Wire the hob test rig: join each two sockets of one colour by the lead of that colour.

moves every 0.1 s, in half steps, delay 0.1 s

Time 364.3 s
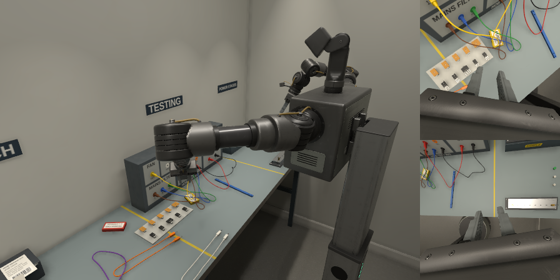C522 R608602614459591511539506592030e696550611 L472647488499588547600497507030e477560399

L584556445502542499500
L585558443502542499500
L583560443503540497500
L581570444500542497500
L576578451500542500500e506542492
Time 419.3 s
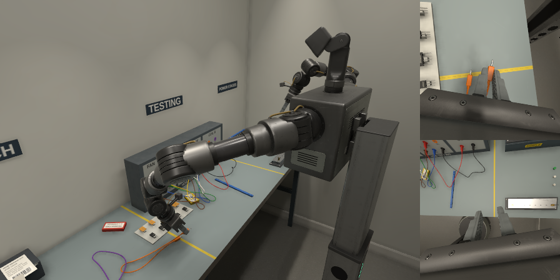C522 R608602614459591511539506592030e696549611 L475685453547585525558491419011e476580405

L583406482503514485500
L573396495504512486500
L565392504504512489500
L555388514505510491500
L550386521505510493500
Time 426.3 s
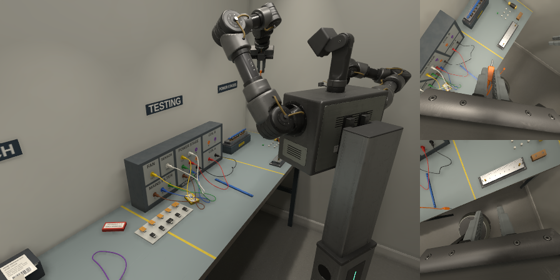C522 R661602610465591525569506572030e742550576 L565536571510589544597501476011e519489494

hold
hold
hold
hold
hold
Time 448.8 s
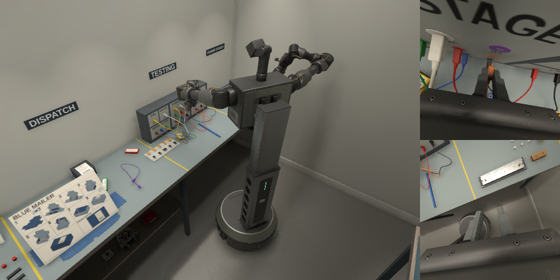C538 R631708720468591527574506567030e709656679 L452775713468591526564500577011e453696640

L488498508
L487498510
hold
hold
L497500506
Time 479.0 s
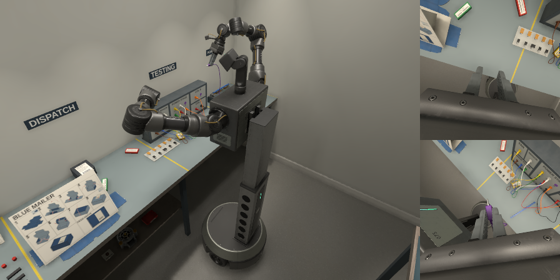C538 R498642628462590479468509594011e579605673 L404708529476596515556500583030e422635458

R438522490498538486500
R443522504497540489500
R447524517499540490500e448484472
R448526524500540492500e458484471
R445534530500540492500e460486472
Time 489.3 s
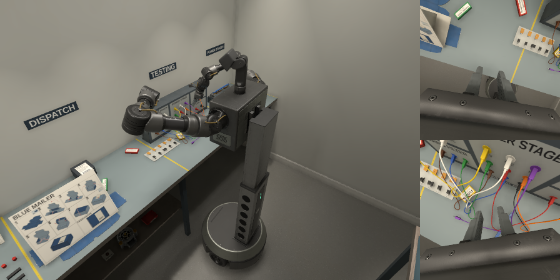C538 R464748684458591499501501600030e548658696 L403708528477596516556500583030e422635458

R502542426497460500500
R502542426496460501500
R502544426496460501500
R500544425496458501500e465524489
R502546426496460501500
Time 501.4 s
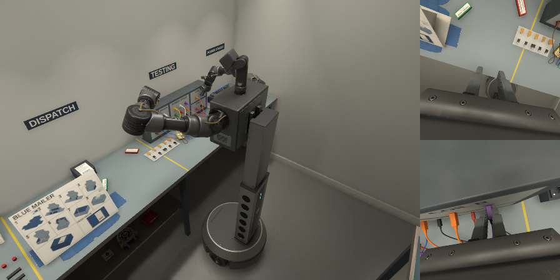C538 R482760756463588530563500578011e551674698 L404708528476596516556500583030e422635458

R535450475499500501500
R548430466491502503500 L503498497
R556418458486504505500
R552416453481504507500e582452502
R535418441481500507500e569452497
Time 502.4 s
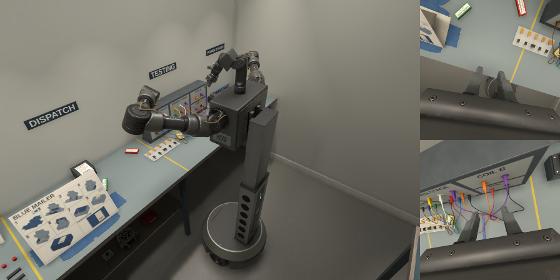C538 R492728732455588514560518578044e580657700 L404708529477596515556500583030e422635458

R486462392489482497500e500474494
R492464387490480496500e497472494
R500468384493480493500e497472494
R507472386495480491500e496478496
R510476391497480491500e492476494
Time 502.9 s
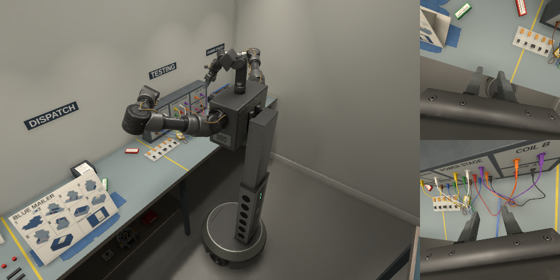C538 R489718705456590501548523585044e581651698 L403708529477596515556500583030e422635458

R514480401497482491500
R512486422499486493500
R510490444497490494500
R506496469499494496500
hold
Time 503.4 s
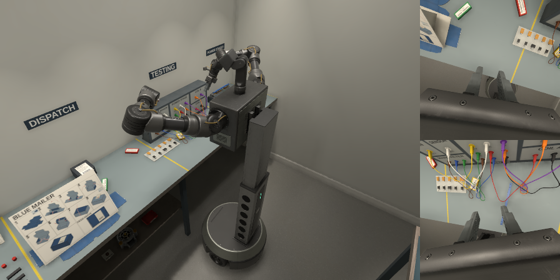C538 R492713684462592495538521590044e579646697 L403708528477596515556500583030e422635458

hold
hold
B500500501
L501500499 B500500506
B500500513
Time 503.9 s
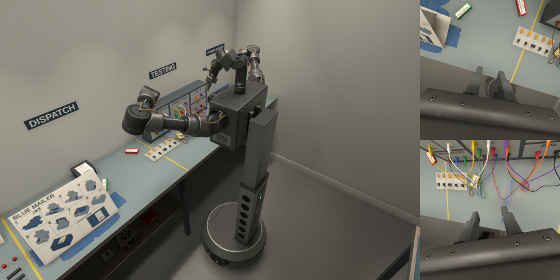C538 R492713682463593494537521590044e579646697 L403708529477596515556500583030e422635458

B500500522
R497498497 B500500529
L499500496 B500500536
R497498497500498500500 B500500542
R499500499 B500500548
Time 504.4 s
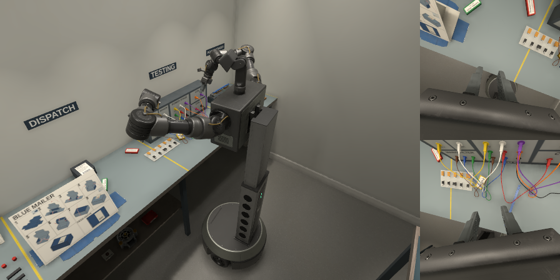C538 R481713677463593491529521593044e565646699 L405708516475596513548500588030e430635447

B500500554
L501500499 B500500561
B500500565
B500500570
B500500575
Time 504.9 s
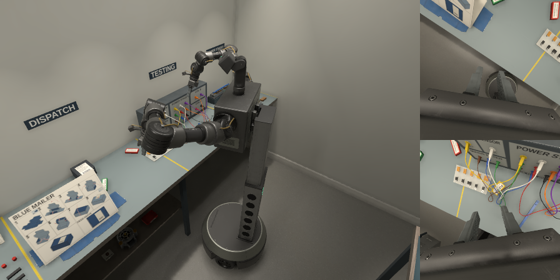C538 R455713660466593483509521597044e534646699 L414708487473596508530500595030e452635425

R500498497 B500500577
B500500580
B500500584
R500500500 L501500499 B500500587
B500500587
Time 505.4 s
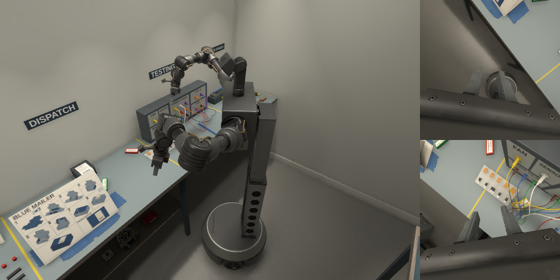C538 R426713628472593474481521596044e490646688 L435708451472596500501500600030e490635401

B500500588
B500500588
B500500587
L501498501 B500500586
B500500584
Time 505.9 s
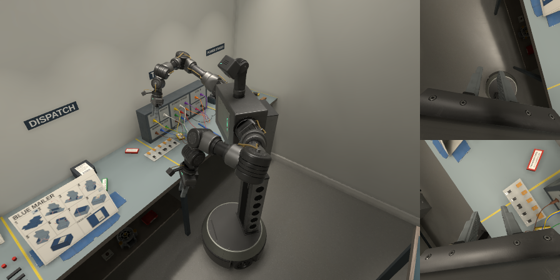C538 R405713584482593467452521585044e447646661 L470708419473596492470500595030e537636390

B500500581
B500500577
B500500574
B500500571
B500500566
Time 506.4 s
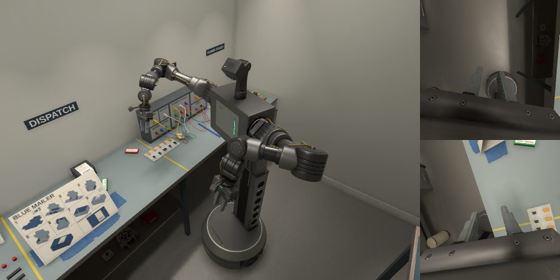C538 R399713541492593463429521567044e418646626 L510708401477596484443500582030e583636393

B500500562
R501500501 L499500501 B500500555
R500500503 B500500550
B500500544
B500500537
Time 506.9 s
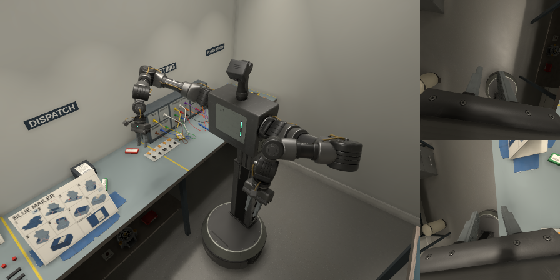C538 R404713508501593462416521551044e403646596 L541708396481596479427500568030e614636403

B500500530
R500500503 B500500522
L499500501 B500500515
R498500504 L496498501 B500500507
B504500502
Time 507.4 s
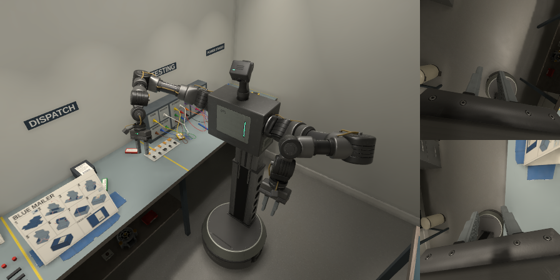C538 R408713494504593462412521542044e398646581 L556708396483596478420500561030e628636410

B513500500
B527500499
B540500499
B551500499
B559500500
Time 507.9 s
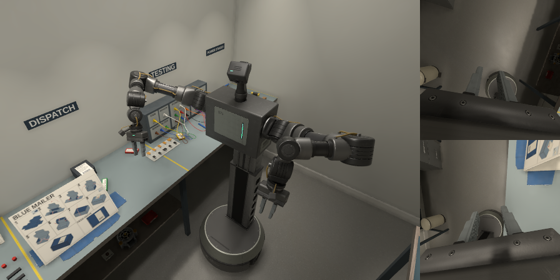C538 R403712488504592462411521541044e392646573 L551707390483596477420500560030e622635403

B564500499
B566500499
B563500499
B557500500
B550500500
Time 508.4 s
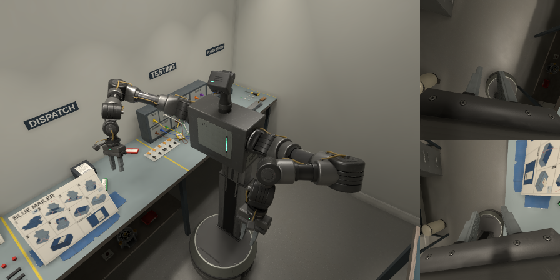C538 R380713461505593462412521542044e371646548 L529708363483596478420500560030e601635377

B542500500
B529500500
B516500500
hold
hold
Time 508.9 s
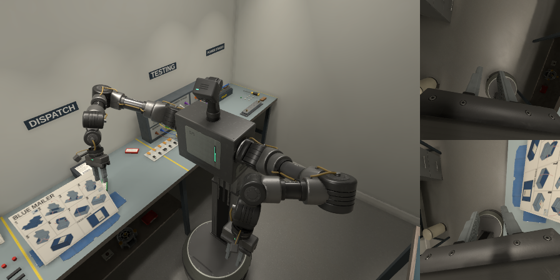C538 R368714445505593463412521542044e359646533 L516708347484596478420500560030e589635363

hold
L501500501
hold
hold
hold
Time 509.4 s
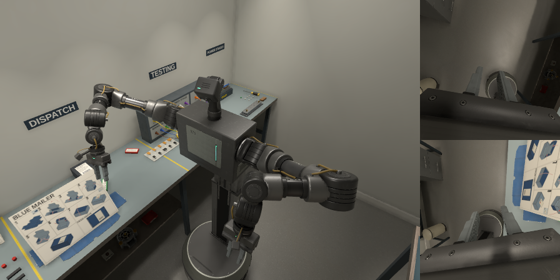C538 R369713447504593462412521542044e359646534 L517708349483596477420500561030e589635363

hold
hold
hold
R496500498
R479504501499504499500
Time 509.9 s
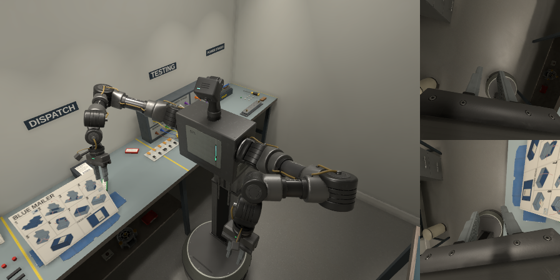C538 R369713447504593462412521542044e359646534 L517708349483596477420500560030e589635363

R459508503497506497500
R432510510496512493500
R408512513495514491500
R391516516490516490500
R379520515487518493500
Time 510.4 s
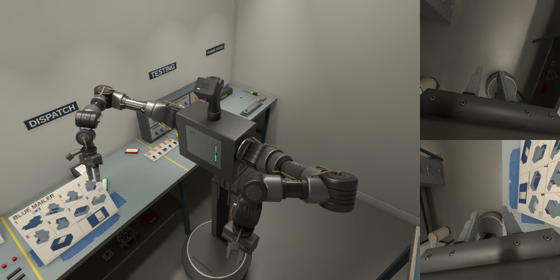C538 R357715448506591460416526547044e358650537 L517708349483596478420500560030e589635363

R379518513485518493500e498522518
R381518514483518494500
R384520514482518495500
R382528515480518497500
R386536517480516497500
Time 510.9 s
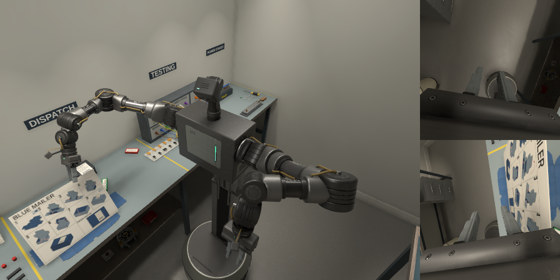C538 R327720451505585448425538555044e358656540 L517708348483596478420500561030e589635363

R392548520482514498500
R405556522483512500500
R420560523486510500500
R443550518490506501500
R461538515493504501500
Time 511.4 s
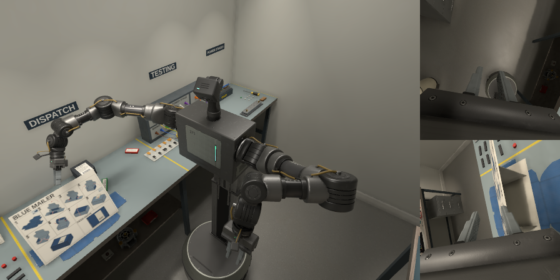C538 R302732457501576436433548556044e356666536 L517708349483596478420500561030e589635363

R481520507
R493508501
R500500497
hold
hold
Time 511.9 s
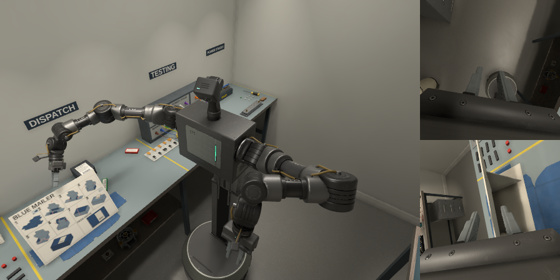C538 R297737459499574433433550556044e355670534 L517708349483596478420500560030e589635363

hold
hold
hold
R501500499
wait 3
R497508491
R495518483
R495528474
R496532473
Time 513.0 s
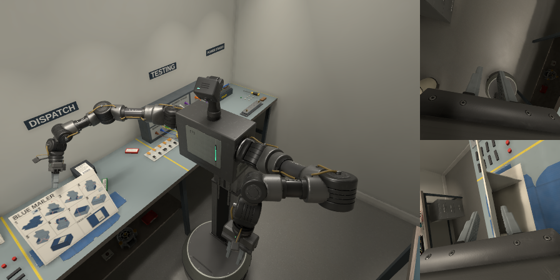C538 R297738457499574433433549556044e355672531 L517708349483596478420500561030e589635363

R499532470
R501532472
R499528473
R499526479
R499516487
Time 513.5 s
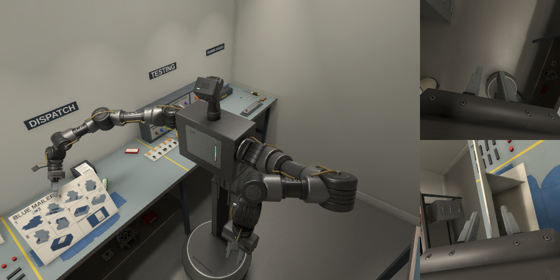C538 R296746451499574433433549556044e355677524 L517708348483596478420500560030e589635363

R500506494
hold
hold
hold
hold
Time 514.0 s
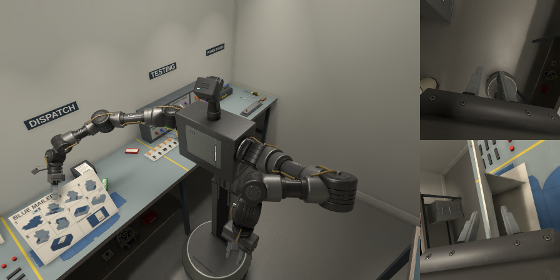C538 R296749448499574433433549556044e355678522 L517708349483596478420500560030e589635363

R500500500500500500496
hold
hold
hold
R500500500500500500496
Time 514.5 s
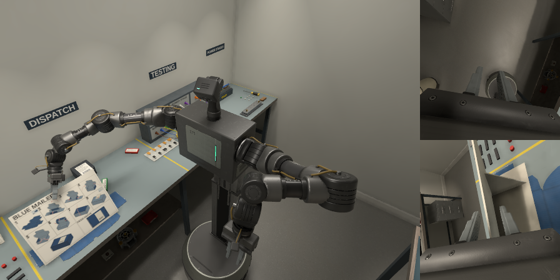C538 R296749448499574433433549556040e355678522 L517708348483596478420500560030e589635363

hold
R500500500500500500496
hold
R500498500500500500496
hold
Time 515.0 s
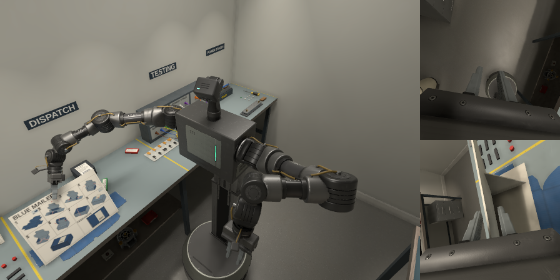C538 R296749448499574433433549556028e355678522 L517708348483596478420500560030e589635363

R500500500500500500496
hold
R500500500500500500496
hold
R500498500500500500496
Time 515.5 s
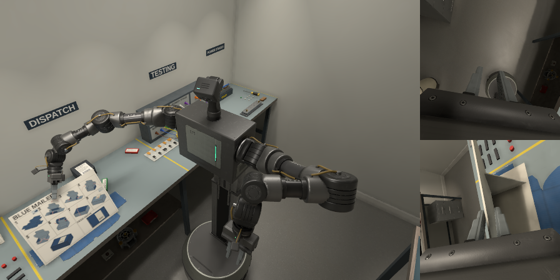C538 R296749448499574433433549556020e355678521 L517708348483596478420500560030e589635363

hold
R503500500500500500496
hold
R500500500500500500497
hold
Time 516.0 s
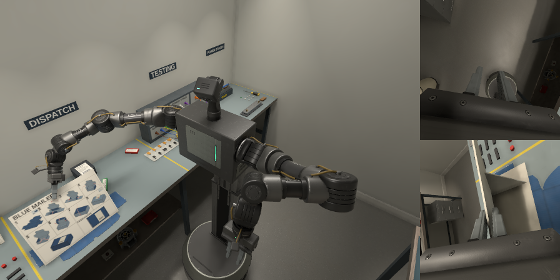C538 R296749448499574433433549556012e355678522 L517708348483596478420500560030e589635363

R500500500500500500497
hold
hold
hold
hold
hold
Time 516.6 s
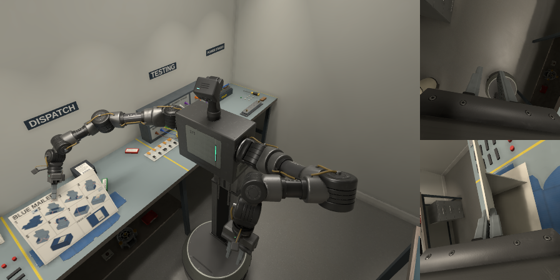C538 R296748448499574433434550556003e355678522 L517708349483596478420500560030e589635363

R503482497e500482508
R506460494
R509430492
R516408490
R526392486
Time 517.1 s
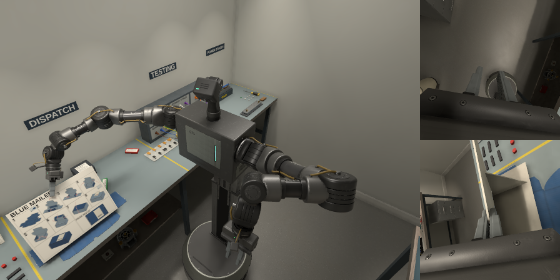C538 R297740447499575434433549556003e355673524 L516708348483596478420500560030e589635363

R540388484497498500500
R557392487496494501500
R574406493497488500500e510452551
R596426497497480500500e511462553
R613450500499472499500
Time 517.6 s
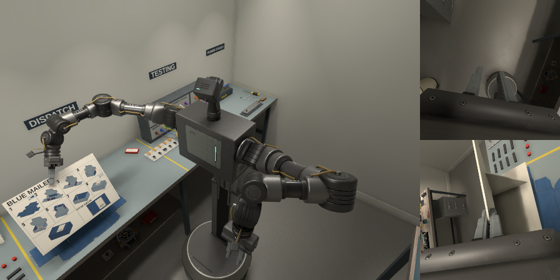C538 R310715444502575433430549552003e356660533 L517708348483596478420500560030e589635363

R623470504499468499500
R626480507499466496500
R628486513499464496500
R627488517500464497500
R625492522499466499500e509502536
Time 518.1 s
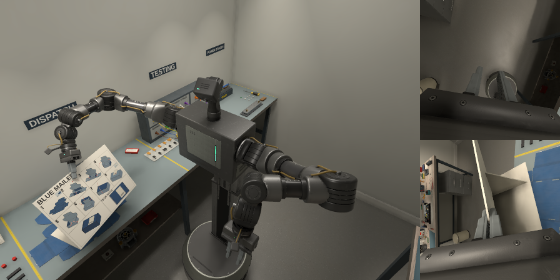C538 R340709446521575437419549531003e358657544 L517708348483596478420500560030e589635363

R625494527499466499500e510498534
R627496531500464497500
R625498538500464497500
R622498541500466497500
R619500547500466497500
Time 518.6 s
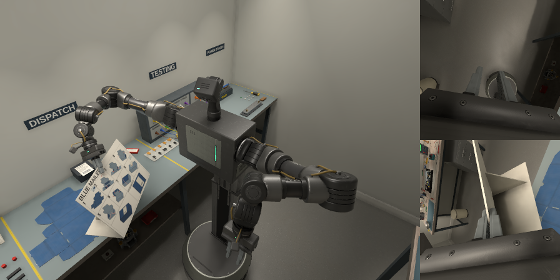C538 R371708454538575445413549507003e361658553 L517708348483596478420500560030e589635363

R613500547500466497500
R605502546500468497500
R584500536500476497500
R560500526500484497500
R532500514500490497500
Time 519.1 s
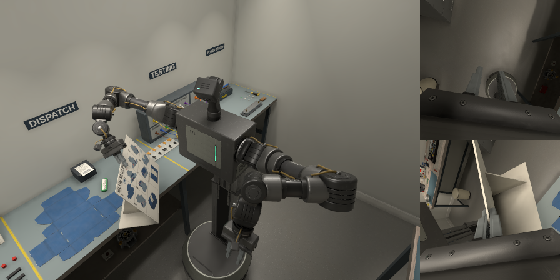C538 R395708464550575456414549486003e362660559 L517708349483596478420500560030e589635363

hold
R501498501
hold
hold
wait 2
B497500500
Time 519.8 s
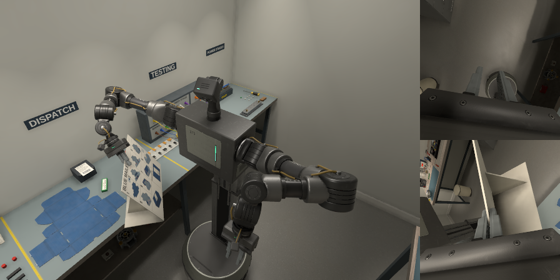C538 R398708465552574457415550483003e362660559 L517708349483596478420500560030e589635363

B492500500
B485500500
B479500500
B473500500
B468500500
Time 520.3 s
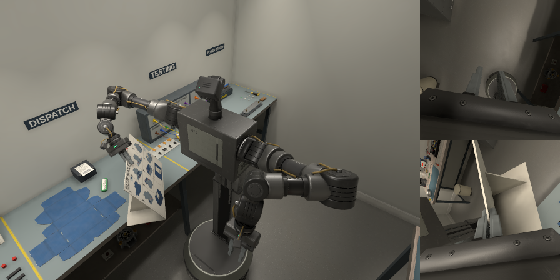C538 R401708469552574458415550483003e366660563 L520708352483596478420500560030e592635367

B462500500
B457500500
B452500500
B448500501
B443500501
